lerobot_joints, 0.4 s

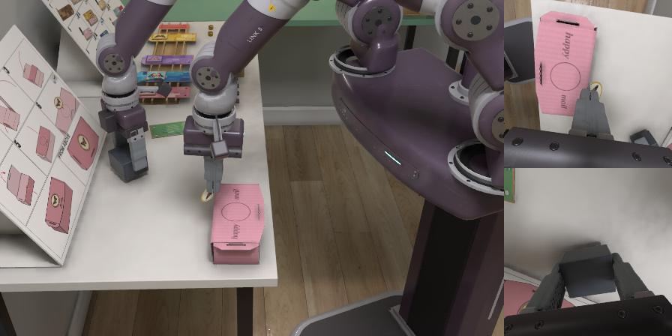R joints 12 49 17 75 0 39 -30, 526 -291 43, -1 0 -100, -30 95 1, 64. L joints -35 31 25 86 0 36 -80, 422 -63 106, 3 -3 -100, 91 -41 4, 0. Torso joints 677. Base. Camera 665 703 726, -31 -75 -59, -93 38 1
{"right_j1.pos": 12.3, "right_j2.pos": 49.0, "right_j3.pos": 17.0, "right_j4.pos": 75.0, "right_j5.pos": 0.1, "right_j6.pos": 39.3, "right_j7.pos": -29.9, "right_grip.pos": 68, "left_j1.pos": -34.7, "left_j2.pos": 30.6, "left_j3.pos": 24.5, "left_j4.pos": 85.8, "left_j5.pos": 0.2, "left_j6.pos": 36.5, "left_j7.pos": -79.7, "left_grip.pos": 0, "t1.pos": 676.9, "forward.pos": 0.0, "left.pos": 0.0, "turn_left.pos": 0.0}

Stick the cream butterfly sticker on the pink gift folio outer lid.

{"right_j1.pos": 12.3, "right_j2.pos": 49.4, "right_j3.pos": 17.4, "right_j4.pos": 74.9, "right_j5.pos": 0.4, "right_j6.pos": 38.8, "right_j7.pos": -6.3, "right_grip.pos": 52, "left_j1.pos": -34.1, "left_j2.pos": 32.8, "left_j3.pos": 22.9, "left_j4.pos": 83.7, "left_j5.pos": 0.6, "left_j6.pos": 43.2, "left_j7.pos": -79.1, "left_grip.pos": 0, "t1.pos": 677.3, "forward.pos": 0.0, "left.pos": -0.1, "turn_left.pos": 0.0}
